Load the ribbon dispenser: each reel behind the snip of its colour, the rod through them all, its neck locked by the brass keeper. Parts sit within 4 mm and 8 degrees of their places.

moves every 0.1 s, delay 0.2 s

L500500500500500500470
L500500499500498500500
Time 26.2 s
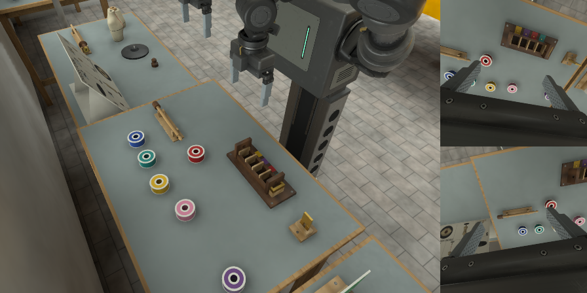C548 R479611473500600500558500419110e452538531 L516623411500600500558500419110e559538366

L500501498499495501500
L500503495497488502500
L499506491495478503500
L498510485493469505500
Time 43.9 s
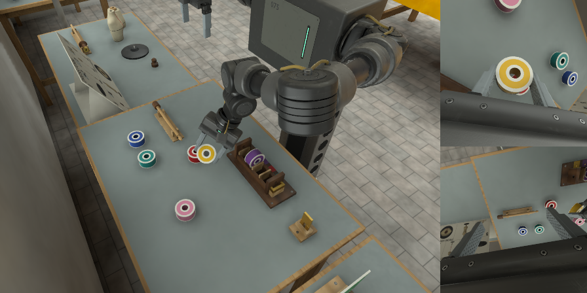C548 R479611473500600499558499419110e452538531 L491672400461592495412464532057e539584352

L544492516531477491500e550514466
L541494516530477491500
L535497515530477490500
L529498514530478491500
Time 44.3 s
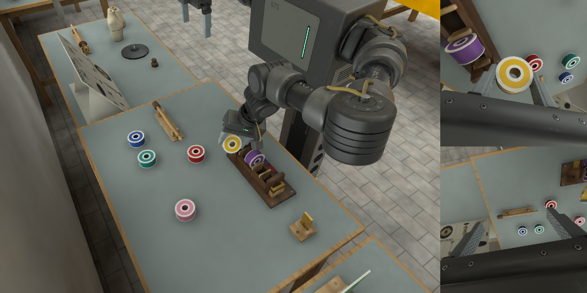C548 R479611473500600500558500419110e452538531 L509668407469592524405471486057e559589339

L520499510527480492500
L513500507523483493500
L507507504515489496500
L503514503508494498500
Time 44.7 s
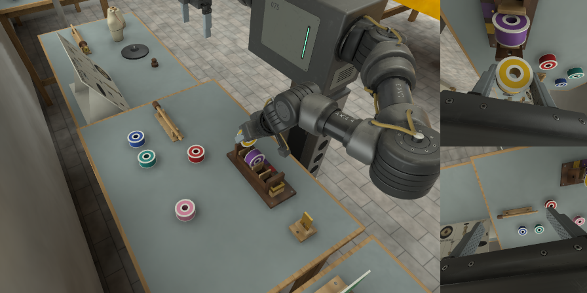C548 R479611473500600500558500419110e452538531 L518667412468581549413495451057e580600331

L500514501
L499510500
L500506500
hold
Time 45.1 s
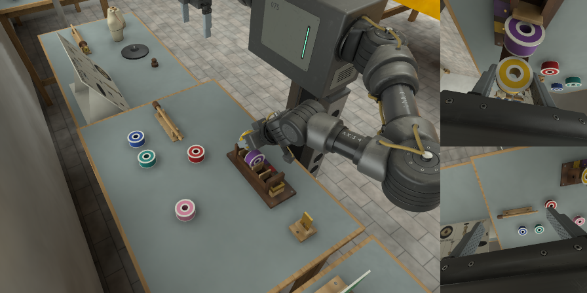C548 R479611473500600499558500419110e452538531 L519672412467578553416500446057e583606331

hold
hold
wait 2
L500504501
L500509501
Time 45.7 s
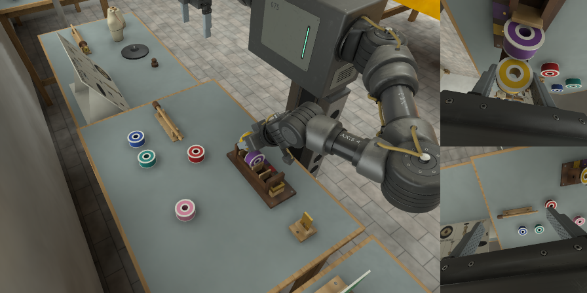C548 R479611473500600500558500419110e452538531 L519673412466578553416500446057e583607331

L500515500
L500519500
L500520500
L500518500
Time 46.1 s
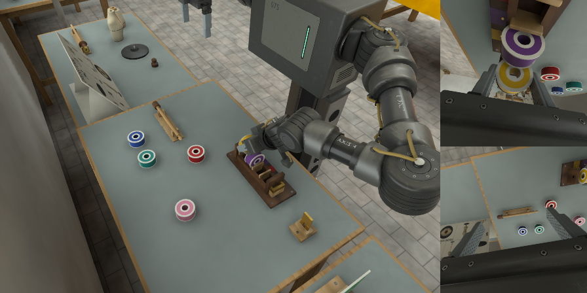C548 R479611473500600500558500419110e452538531 L519679413467578553415500447057e583611331

L500511500e500507501
L500506500e499500500
hold
hold
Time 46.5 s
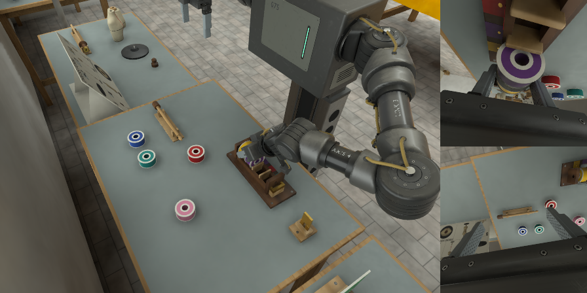C548 R479611473500600500558500419110e452538531 L519684413466578553416500446057e583614332

hold
L501500500500501500512
hold
L500500500
hold
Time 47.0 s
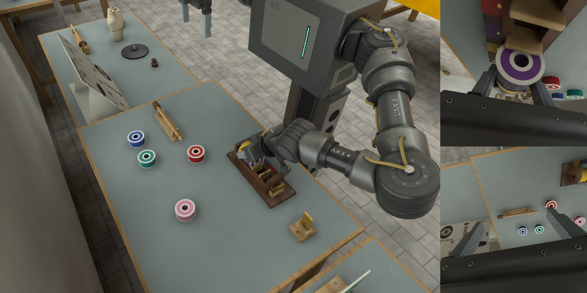C548 R479611473500600500558500419110e452538531 L519684413467578553415500447066e583614332

R500500500500500500470 L500499500
R500501499499502499500 L501495499
R501503498499506497500e500500505 L502488498
R502509494497514493500e496506508 L503476495
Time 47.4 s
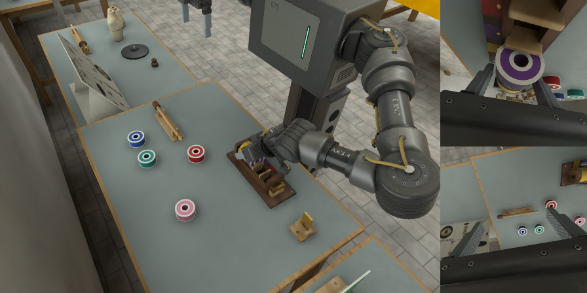C548 R479611473501600499557499418096e452538531 L519684412467578553415500447069e583614331

R502517488495522489500e485518508 L506468489499500499500
R501527481493528486500e473534504 L512473478496500497500
R500536474492531484500e467546500 L518483466492500495462
R500543468492533484500 L525493453487500492500
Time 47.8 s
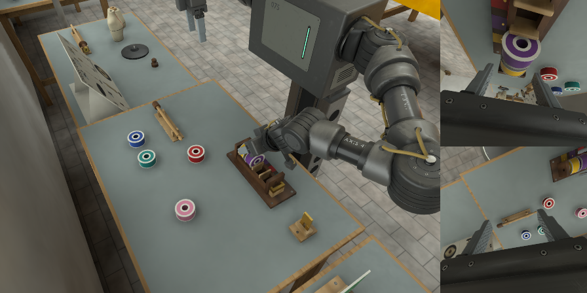C548 R480618468514599491530487405080e446546533 L522673407468580551415500447069e588604330

R500547465492533484500 L531499443484500490500
R500550463491533484500 L534501439484500490500
R498550463491533484500 L535502439483500490500
R497551463491533484500e483557494 L535501438482500489500e520486502
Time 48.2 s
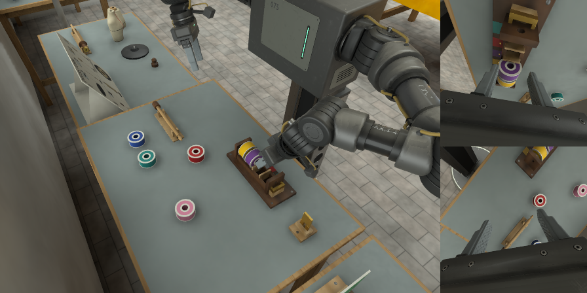C548 R480638453528591470478476405080e434568530 L535671385479592534415500447037e601596330

R496551463491533484500e487558494 L533500439483500489500e516483503
R496550463491533484500e491561493 L532500442484500489500e513479503
R496548464491533484500e495563493 L529500449485500490500e508479503
R496544467491534484500 L520500465489500493500e502482503
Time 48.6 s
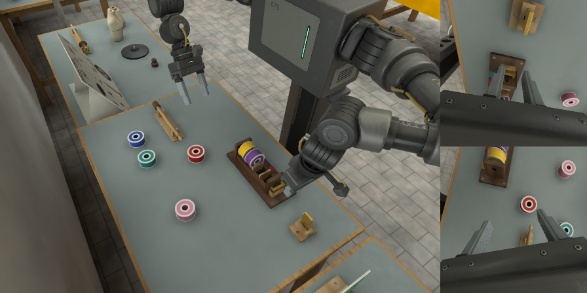C548 R479660437528579446431478431080e428593527 L550671360493599511415500447031e609589331

R495539472492533484500 L510500481494501496500e499488502
R495530478492530485500 L504500492
R496520484493526488500 L502500497
R498511491495518492500
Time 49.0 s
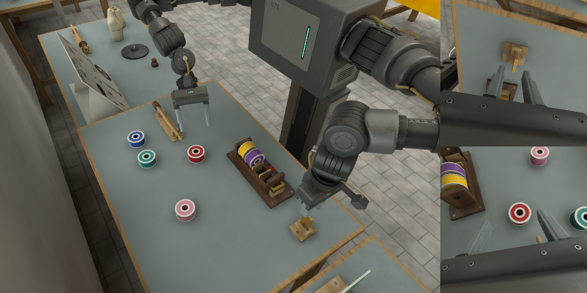C548 R477676425516567428404493472080e429617525 L555671350500600501415501447031e610584332

R499505496497510496500
hold
R500500499
R500500500500500500500
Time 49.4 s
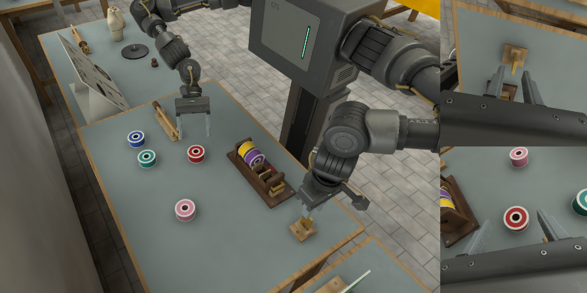C548 R476680423508563423400500490080e430625526 L556671350500600501415501447031e610584332

R500500500
hold
R500502499
R501506497
R501515493
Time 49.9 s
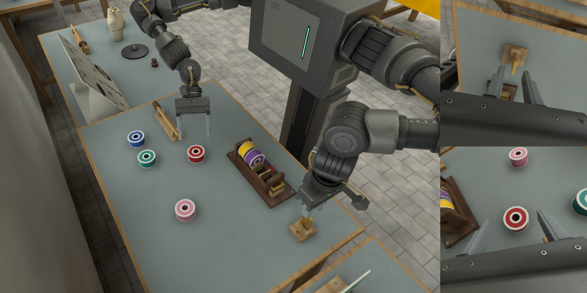C548 R476680422508563423400500490080e430625526 L556671350500600501415501447031e610584332

R501524489
R501528487
R501526488500501500488
R501518492e505512493
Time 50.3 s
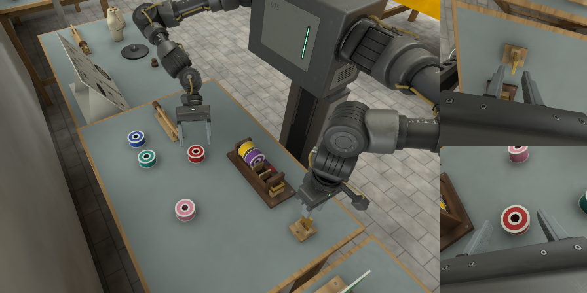C548 R477689418508563423400500490080e433633523 L556671350500600501415501447031e610584332

R500510496
R500503498
hold
hold
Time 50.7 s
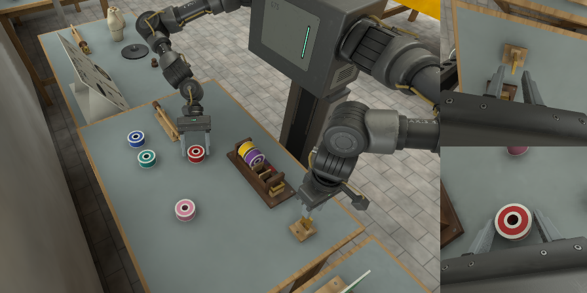C548 R477694416507563423400500491068e434636521 L556671350500600501415501447031e610584332

R500500501500500500485
hold
R500500500
hold
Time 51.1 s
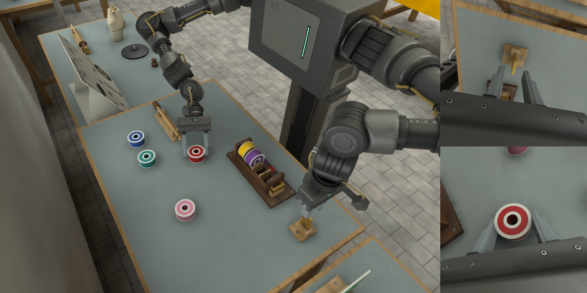C548 R477694416507563423400500491057e434636521 L556671350500600501415501447031e610584332

R500500500500500500494
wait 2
R500495500
R500488500
R500478500500500499500
R501471500500502496500
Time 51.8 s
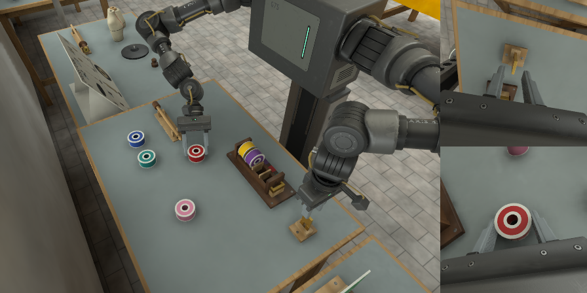C548 R477692416507563423400500491057e434635520 L556671350500600501415501447031e610584332

R504473499502507489500
R508479497504513482500
R513484494506518475500
R517487493507521471500e500484476
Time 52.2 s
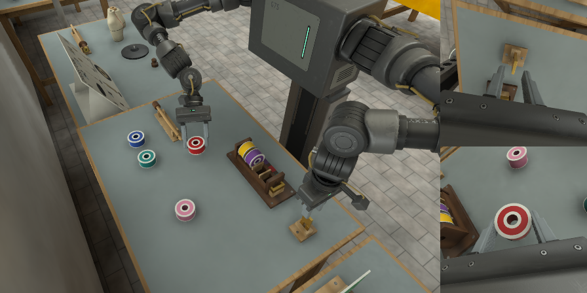C548 R479681415509564424401516502057e432627517 L556671350500600501415501447031e610584332

R523487491508523469500
R527487489508523469500
R530486487509523470500
R531487487510524470500
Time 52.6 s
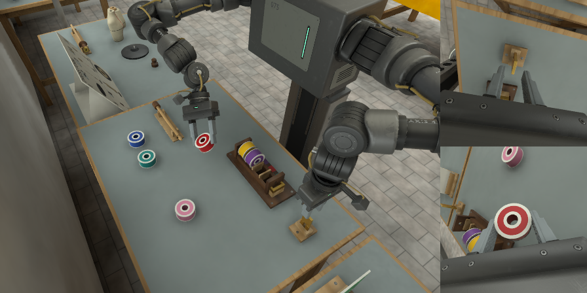C548 R488675411514568428423553535057e433621506 L556671350500600501415501447031e610584332

R532486486510525470500
R532487487511525471500
R532486487511525471500e514484464
R532488487512526472500e514485465
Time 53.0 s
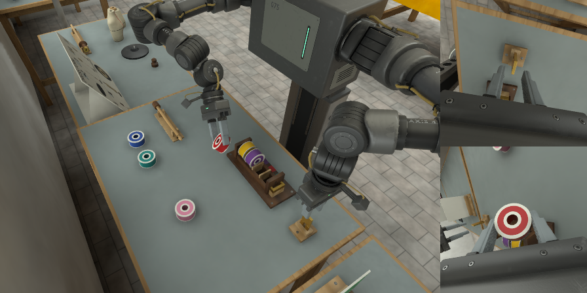C548 R502670406520571433468569565057e438616490 L556671350500600501415501447031e610584332

R531490487512526472500e517490468
R531492487512526473500
R530497488513526473500
R530499488514526474500
